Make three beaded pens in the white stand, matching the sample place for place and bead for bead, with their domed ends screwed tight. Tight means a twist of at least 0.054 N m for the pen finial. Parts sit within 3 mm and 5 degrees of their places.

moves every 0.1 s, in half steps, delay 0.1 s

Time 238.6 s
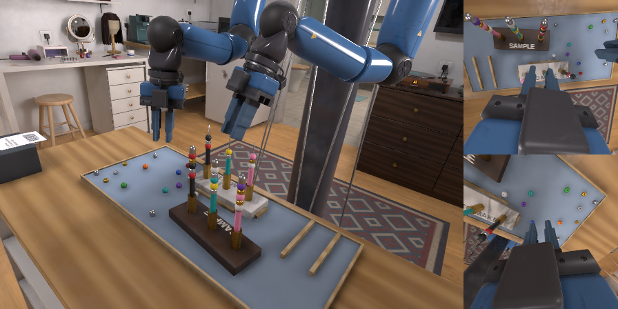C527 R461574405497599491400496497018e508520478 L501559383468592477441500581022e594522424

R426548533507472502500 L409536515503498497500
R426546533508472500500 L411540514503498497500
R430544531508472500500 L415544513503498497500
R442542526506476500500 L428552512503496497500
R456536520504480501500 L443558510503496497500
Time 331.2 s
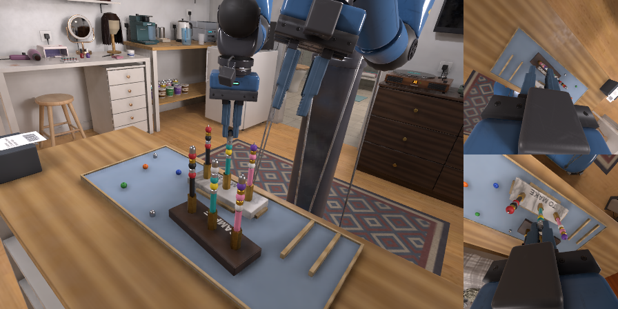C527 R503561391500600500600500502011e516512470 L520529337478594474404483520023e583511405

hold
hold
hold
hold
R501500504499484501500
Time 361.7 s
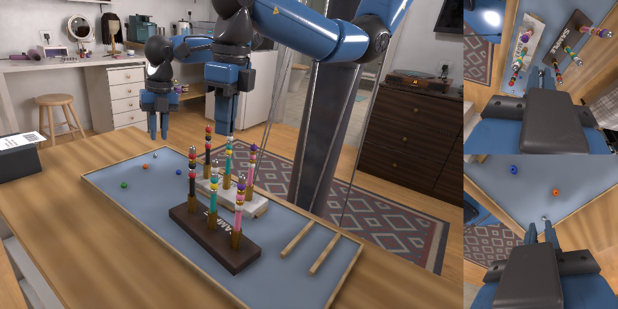C527 R453586432497600495409495459019e515515491 L502554378500600500458500409011e572509412

R489542505507500496500 L566502519500492500500
R499524504504500499500 L548502515501494499500
R501510501 L528510509500494497500
R500502500 L513518504
L503518503500498500500
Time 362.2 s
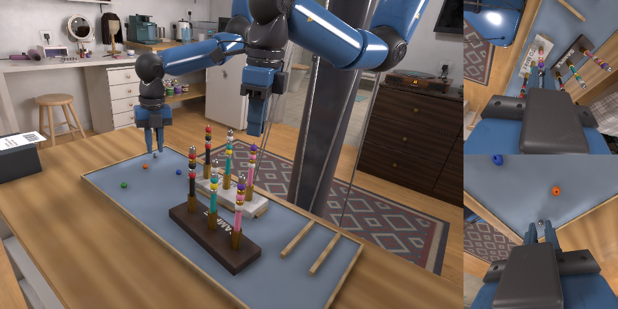C527 R450595433500600500409500459019e508514485 L516555381500600500464500407011e586513418

L501514501
L501508501
hold
hold
hold
hold
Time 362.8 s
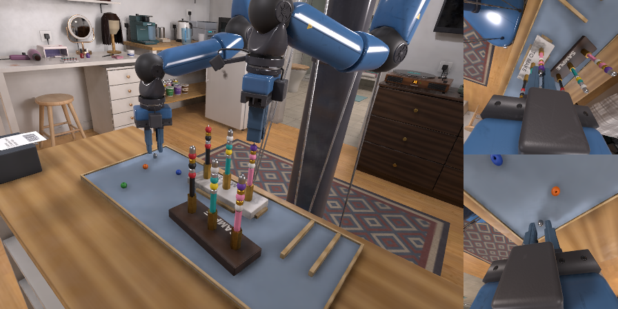C527 R450595433500600500409500459019e508514485 L516558381500600500464500407011e587514419

hold
hold
L499500501
hold
L500500500
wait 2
R501510501 L501502501
R501520501 L500506500
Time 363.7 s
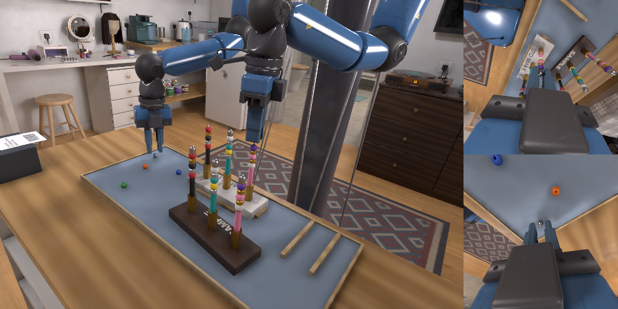C527 R450595433500600500409500459019e508514485 L515558381500600500464500407011e586514418

R501520501 L501508501
R501518501500500500489 L501506501
L501506501
R501502501 L501504501
L503504503
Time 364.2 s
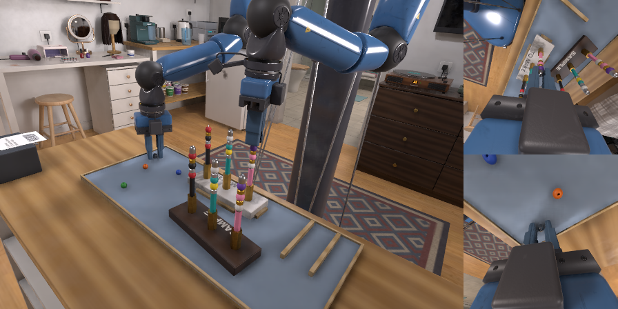C527 R450600433500600500409500459019e507514484 L515560381500600500464500407011e586514418

hold
L503502503
hold
hold
L501502501500530500500
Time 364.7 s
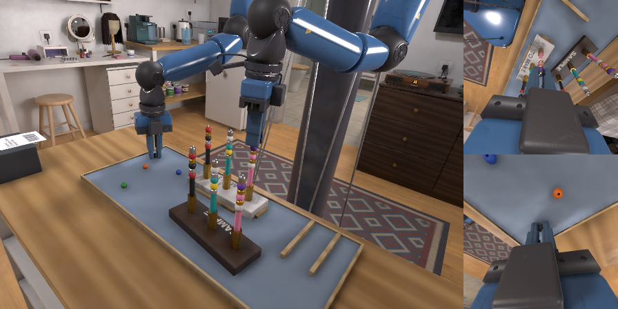C527 R450600433500600500409500459011e507514484 L515560381500600500464500407011e586514419

L501502501500564500500
L503502500500584500500
L504502501500596500500
L503502503500602500500
L501502501500604500500
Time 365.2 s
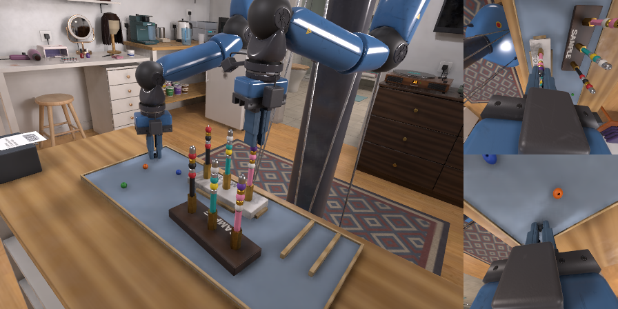C527 R450600433500600500409500459011e507514484 L516560381499600500413499451011e587514419

L501502501499604499500
L503502503499604499500
L504502501500604500500
L503502500500604500500
L503502500500604500500
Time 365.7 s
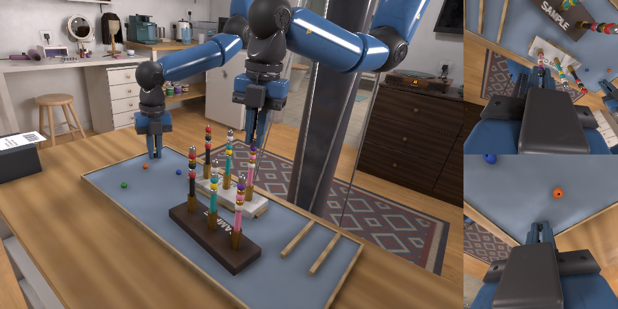C527 R450600433500600500409500459011e507514484 L516560381500600500411500545011e587514419

L501502501500604500500
L501502501500602500500
L501502501499602499500
L503502500499604499500
L503502500500604500500
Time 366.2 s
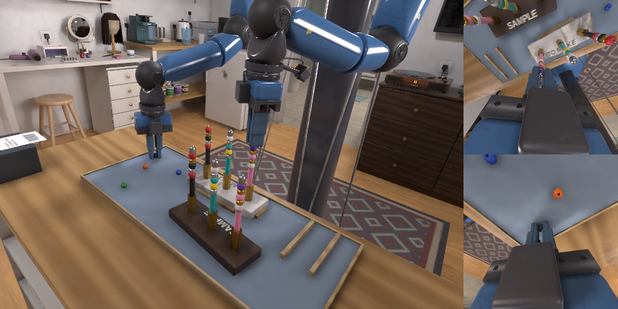C527 R450600433500600500409500459011e507514484 L516560381500600500488500599011e587514419

L501502501500604500500
L501502501500604500500
L501502501500604500500
L501502501500604500500
L501502501500604500500
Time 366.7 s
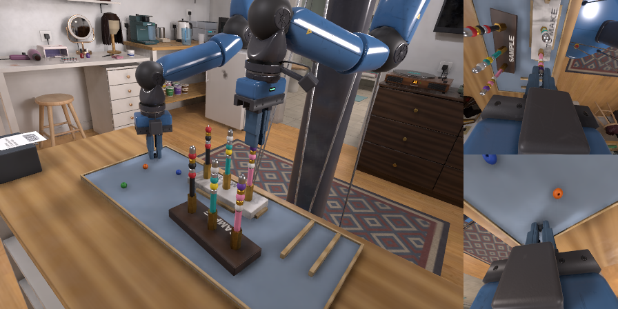C527 R450600433500600500409500459011e507514484 L516560380500600500576500565011e586514418

L501502501500604500500
L501502501499604501500
L501502501499602501500
L501502501499602499500
L501502501499602499500
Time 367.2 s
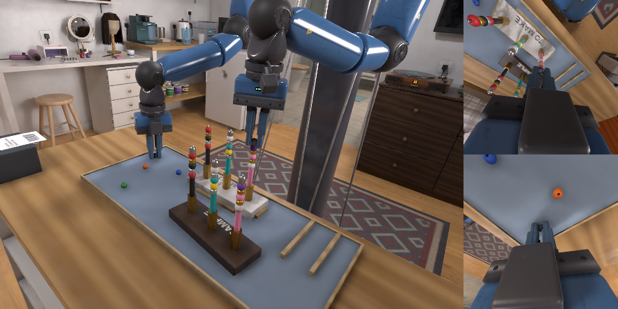C527 R450600433500600500409500459011e507514484 L516560380500600500596500473011e587514419

L501502501500592500500
L501502501500574500500
L501502501500542500500
L501502501500514500500
hold
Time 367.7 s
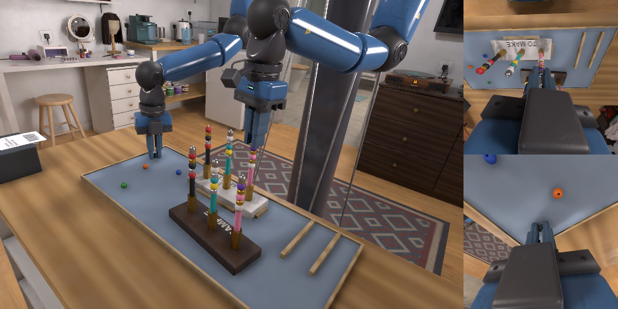C527 R450600433500600500409500459011e507514484 L515561380500600500561500421011e586514418

hold
L501502501500500500507
hold
hold
hold
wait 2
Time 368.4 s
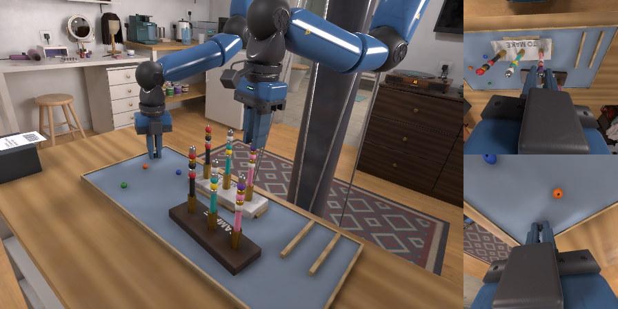C527 R450600433500600500409500459011e507514484 L515561380500600500561500421018e586514418

L501500501500484500500
L501500501500452500500
L501498501500424500500
L501498501500406500500
L501500501500396500500
